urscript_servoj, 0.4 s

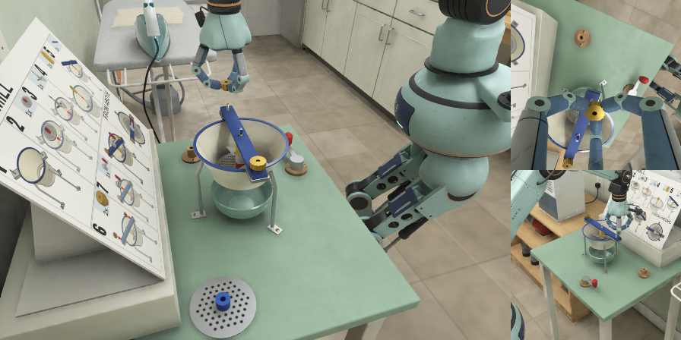R joints -27 36 78 -5 59 -163, 508 266 963, 0 -1 -100, -98 -21 0, 19, tips 0 -19 132, 15 8 131, -15 9 131. Torso joints 266. Camera 392 900 1263, 7 -78 -62, -99 -10 2
servoj([-0.4772, 0.6203, 1.3577, -0.0835, 1.0374, -2.8376])
rq_move(220)
set_thumb([0.000, -0.019, 0.132])
set_index([0.015, 0.008, 0.131])
set_middle([-0.015, 0.009, 0.131])
set_torso([0.266])

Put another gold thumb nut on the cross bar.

servoj([-0.4998, 0.6558, 1.3381, -0.0779, 1.0276, -2.8711])
rq_move(247)
set_thumb([0.000, -0.012, 0.128])
set_index([0.006, 0.003, 0.126])
set_middle([-0.006, 0.003, 0.125])
